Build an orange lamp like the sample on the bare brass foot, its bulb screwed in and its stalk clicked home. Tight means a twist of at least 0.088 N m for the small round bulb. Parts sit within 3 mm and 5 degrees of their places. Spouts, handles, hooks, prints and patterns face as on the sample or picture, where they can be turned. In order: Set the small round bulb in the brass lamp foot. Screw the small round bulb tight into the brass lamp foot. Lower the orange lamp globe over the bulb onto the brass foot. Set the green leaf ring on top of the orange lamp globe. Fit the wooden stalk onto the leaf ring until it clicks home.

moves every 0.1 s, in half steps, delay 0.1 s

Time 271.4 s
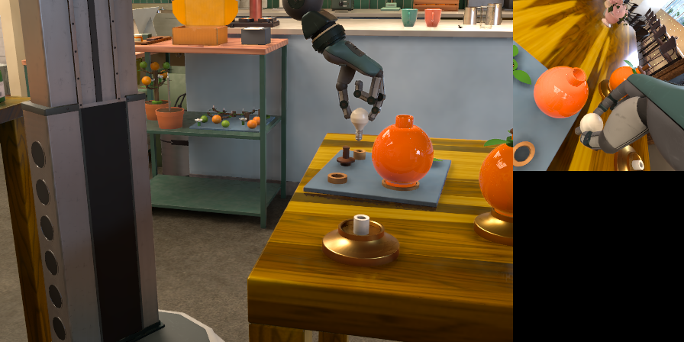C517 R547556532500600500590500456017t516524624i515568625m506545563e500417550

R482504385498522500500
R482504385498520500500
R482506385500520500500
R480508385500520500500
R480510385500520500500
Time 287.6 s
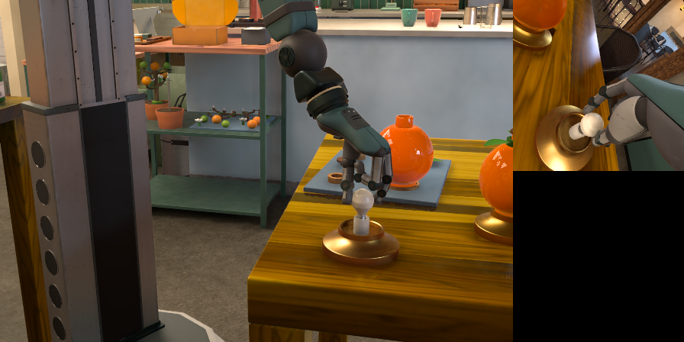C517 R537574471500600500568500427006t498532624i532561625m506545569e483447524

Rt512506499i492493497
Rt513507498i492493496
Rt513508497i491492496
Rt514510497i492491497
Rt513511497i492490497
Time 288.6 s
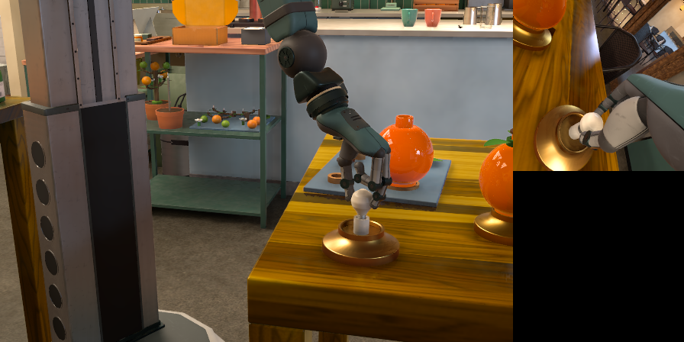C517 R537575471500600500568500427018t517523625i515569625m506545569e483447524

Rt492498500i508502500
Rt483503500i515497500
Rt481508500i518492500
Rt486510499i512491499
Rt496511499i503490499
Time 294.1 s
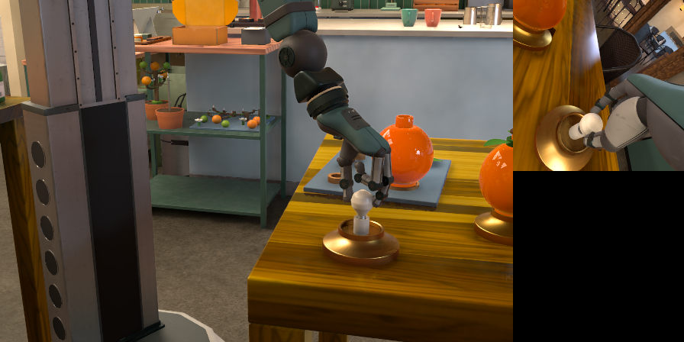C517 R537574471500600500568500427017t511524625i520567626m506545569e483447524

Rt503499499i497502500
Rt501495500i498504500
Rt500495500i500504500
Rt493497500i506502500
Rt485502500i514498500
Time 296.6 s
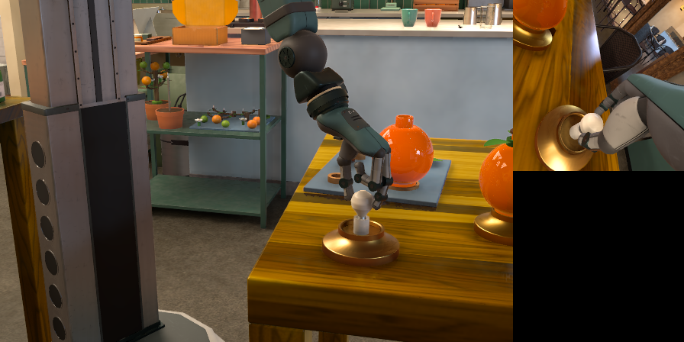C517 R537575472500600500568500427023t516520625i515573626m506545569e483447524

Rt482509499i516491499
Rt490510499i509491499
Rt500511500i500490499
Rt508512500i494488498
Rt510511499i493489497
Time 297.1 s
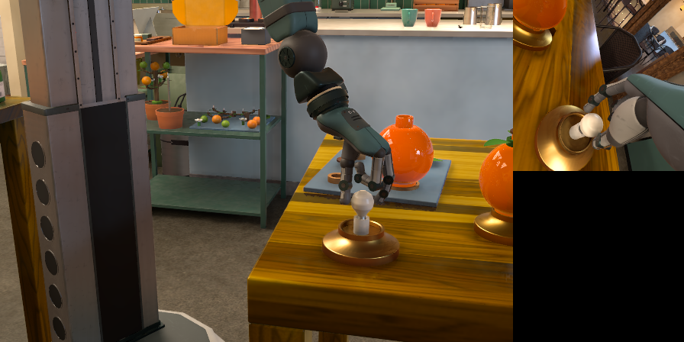C517 R537575471500600500568500427008t497530624i533562625m506545569e483447524

Rt510507500i494492498
Rt511506499i494493497
Rt512506499i493494497
Rt513506498i492494496
Rt513507498i491493497
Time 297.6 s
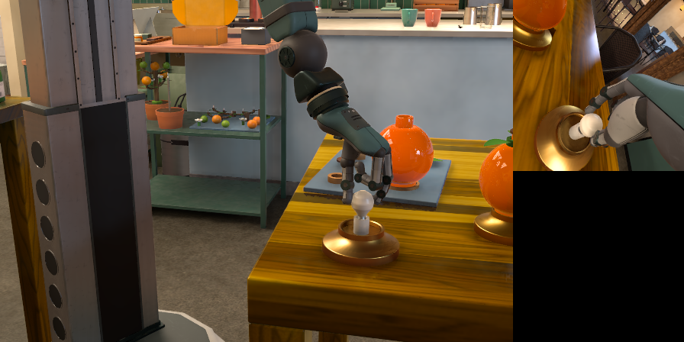C517 R537575471500600500568500427009t501529625i529562625m506545569e483447524

Rt514509497i492492497
Rt513510497i493490497
Rt511512497i495489497
hold
Rt503498500i498503500
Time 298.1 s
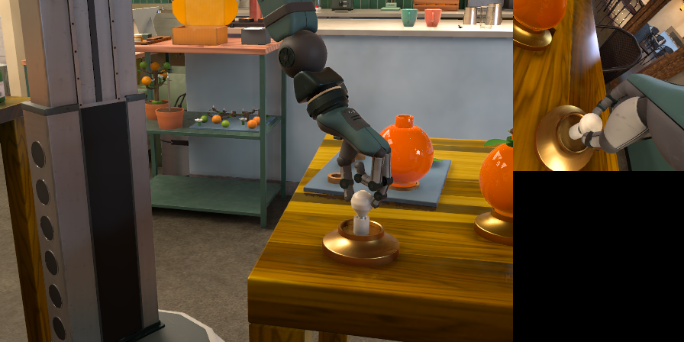C517 R537575471500600500568500427017t515525625i517568625m506545569e483447524

Rt502495500i499505500
Rt499495500i501505500
Rt491498500i507502500
Rt483503500i515497500
Rt481508500i518492500
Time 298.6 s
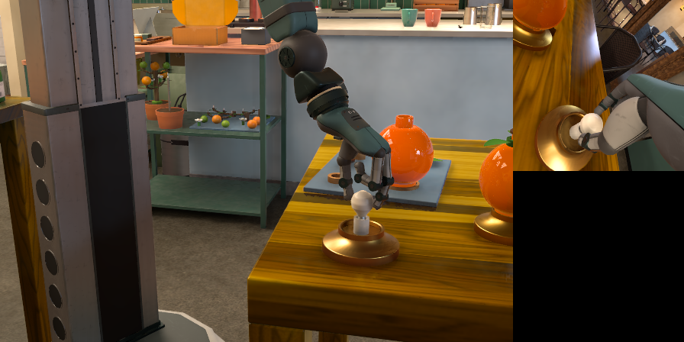C517 R537575472500600500568500427024t515520625i517573625m506545569e483447524

Rt486509500i512491500
Rt496510500i503490499
Rt506512499i496489498
Rt510513499i493488497
Rt510507500i494492498
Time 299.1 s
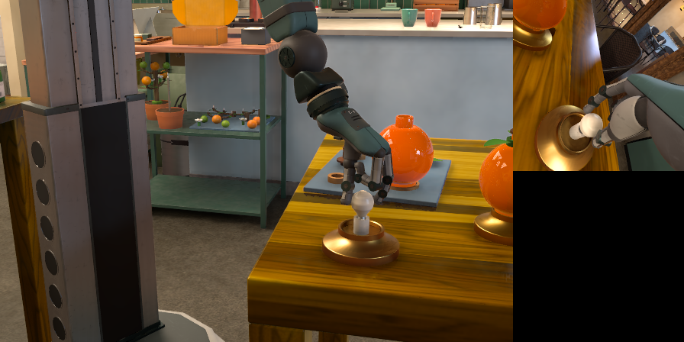C517 R537575471500600500568500427006t498531625i533561625m506545569e483447524

Rt510506500i494493498
Rt511506499i493493497
R500502500t512507498i493493497
Rt513507498i492493497
Rt513509497i491493497
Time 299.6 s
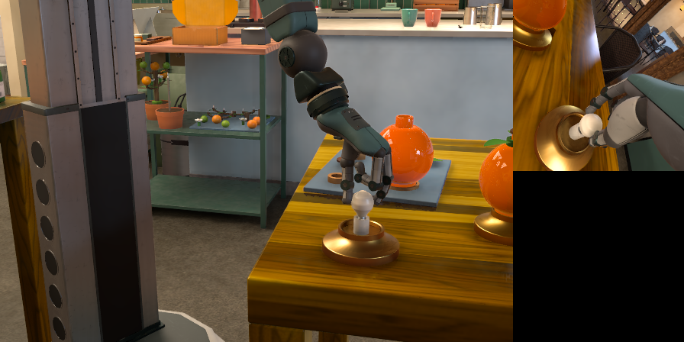C517 R537575471500600500568500427011t502528625i528563625m506545569e483447524

Rt513510497i491492497
Rt512511497i493490497
Rt510512497
Rt504499500i498502500
Rt502496500i499505500
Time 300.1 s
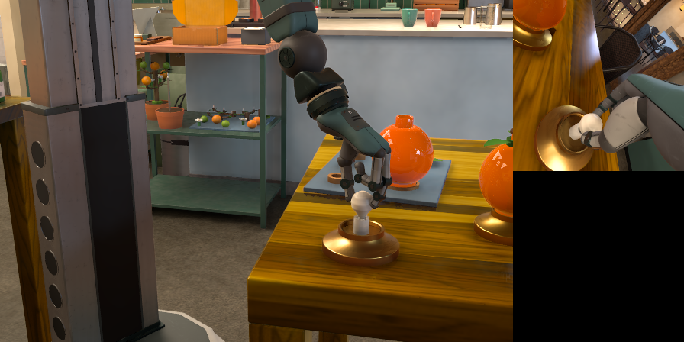C517 R537575471500600500568500427016t516525625i515568625m506545569e483447524

Rt500495500
Rt495496500i505503500
Rt487500500i513499500
Rt481506500i518494500
Rt483509500i515492500
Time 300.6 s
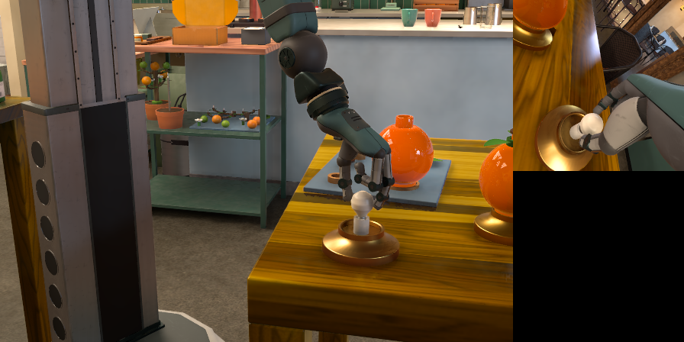C517 R537575472500600500568500427024t512520625i520572626m506545569e483447524

Rt492510499i507491499
Rt502512499i498489498
Rt509513499i493487497
Rt511508500
Ri494493498
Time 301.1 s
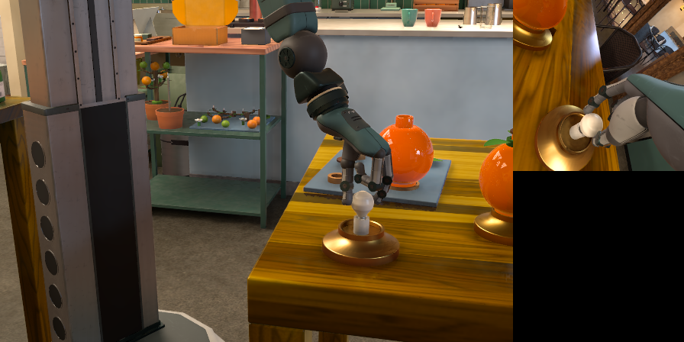C517 R537575471500600500568500427005t498532624i532560625m506545569e483447524

Rt511506500i494493498
Rt511506499i492494497
Rt512507498i492494497
Rt513508498i491493497
Rt513509497i492492497
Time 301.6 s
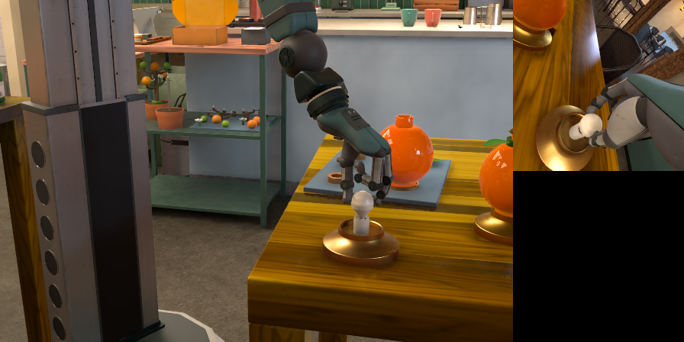C517 R537575471500600500568500427012t504528625i526564625m506545569e483447524

Rt513511497i493491497
Rt511512497
Rt505500500i496501500
Rt503497500i498503500
Rt501495500i499505500
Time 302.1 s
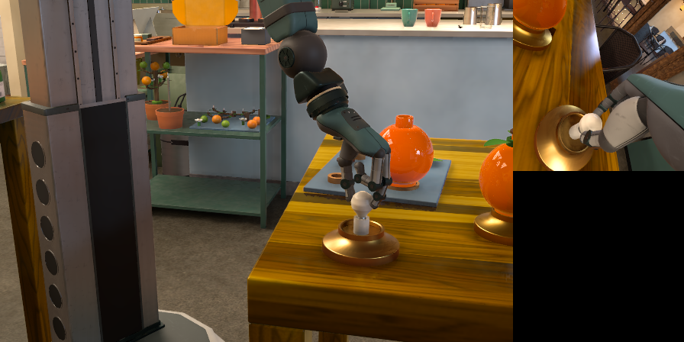C517 R537575471500600500568500427017t516524625i515568625m506545569e483447524

Rt498496500i502504500
Rt490499500i510501500
Rt482504500i516496500
Rt481509500i517491500
Rt488510499i510491499
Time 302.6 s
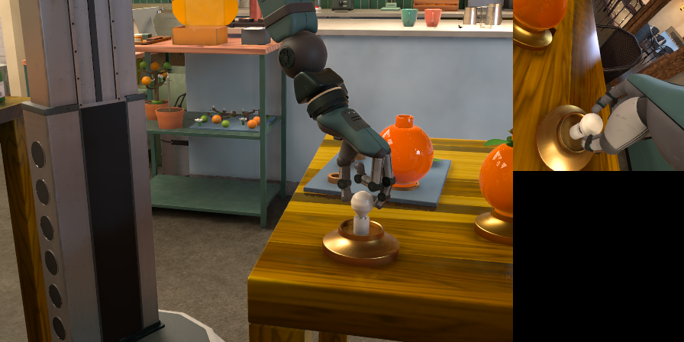C517 R537575472500600500568500427022t508521625i524572626m506545569e483447524

Rt499511500i502490499
Rt507512500i495488498
Rt510512499i493488497
Rt510507500i494492498
Rt511506499i494493497
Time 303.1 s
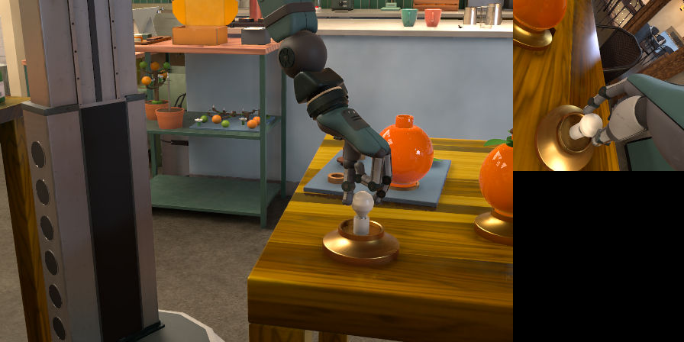C517 R537575471500600500568500427005t498532625i532560625m506545569e483447524

Rt512506499i493494497
Rt512506498i492494497
Rt513507498i491494497
Rt513509497i491493497
Rt512510497i492491497
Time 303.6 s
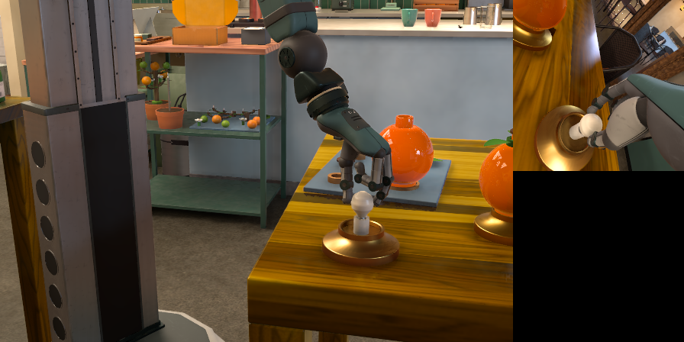C517 R537575471500600500568500427013t505527625i525565625m506545569e483447524

Rt511511497i494490497
Rt509512497
Rt503498500i498502500
Rt501495500i499505500
Rt499495500i500505500
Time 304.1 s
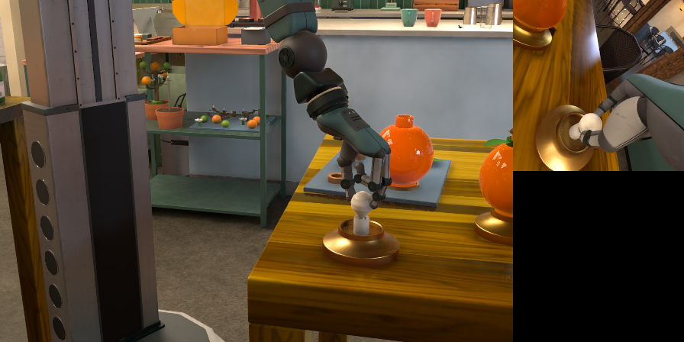C517 R537575471500600500568500427017t517525625i515568625m506545569e483447524

Rt493497500i506503500
Rt485502500i514498500
Rt481507500i518493500
Rt485510500i513491500
Rt494510499i505491499
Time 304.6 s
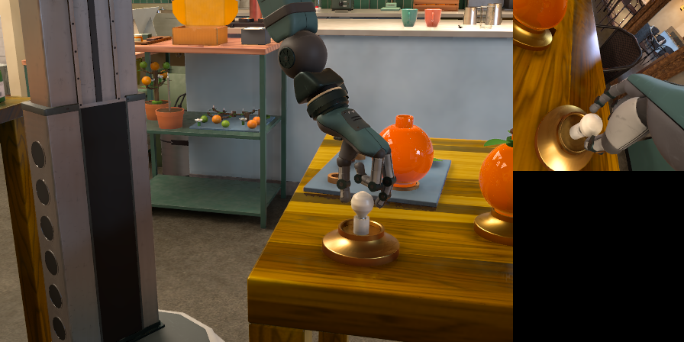C517 R537575472500600500568500427020t503522625i528570626m506545569e483447524

Rt504512499i497489498
Rt510512499i494488497
Rt511507500
Rt510505500i494493498
Rt511505500
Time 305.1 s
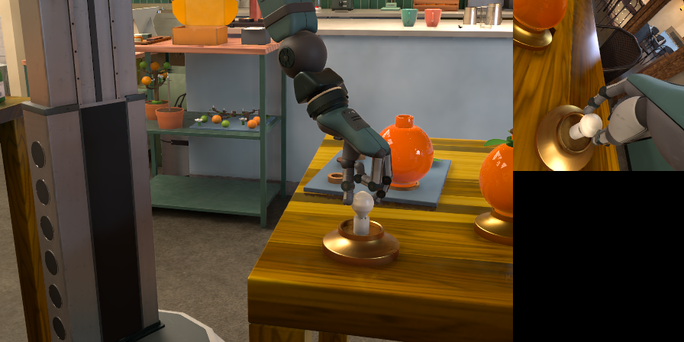C517 R537575471500600500568500427004t499533624i532559625m506545569e483447524

Rt511506499i492494497
Rt513507498i492494497
Rt514507498i491494497
Rt514509497i492492497
Rt513510497i493491497
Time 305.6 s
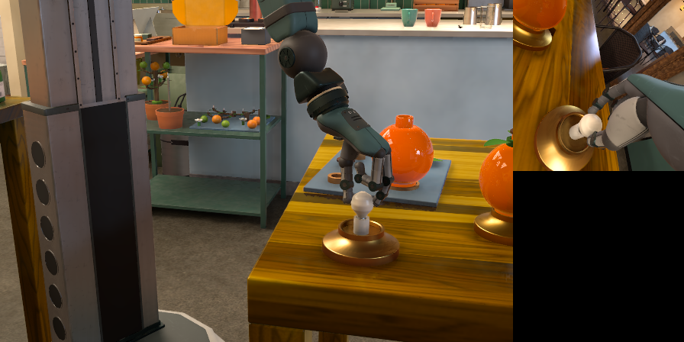C517 R537575471500600500568500427013t506527625i524565625m506545569e483447524

hold
Rt505499500i497502500
Rt502496500i498504500
Rt502495500i499505500
R500502500t497496500i503504500
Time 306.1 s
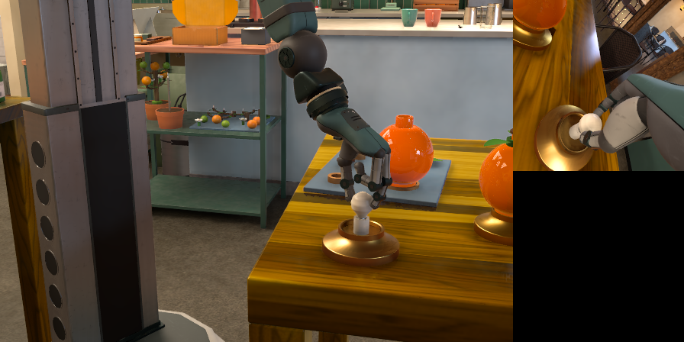C517 R537575471500600500568500427019t517523625i515569625m506545569e483447524

Rt488499500i511500500
Rt481505500i517495500
Rt481509500i516492500
Rt490510500i508491500
Rt501511500i500490499
